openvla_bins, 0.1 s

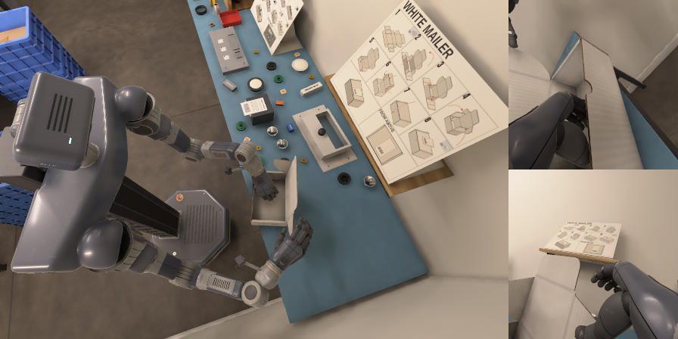R 129 191 791, 35 -55 76, 58 -51 -64, 75, tips 15 2 124, 22 92 125, 4 92 125, -13 93 122, -27 91 109. L 55 92 1046, 33 25 91, -29 -89 35, 31, tips 15 -24 124, 21 -70 125, 4 -70 125, -12 -71 122, -27 -73 109. Base. Camera 1824, -2 -38 -93

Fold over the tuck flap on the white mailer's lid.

130 127 126 136 126 132 200 128 128 128 128 128 128 128 128 128 128 128 128 128 128 128 128 128 128 128 128 128 83 128 128 128 128 128 128 128 128 128 128 128 128 128 128 128 128 128 128
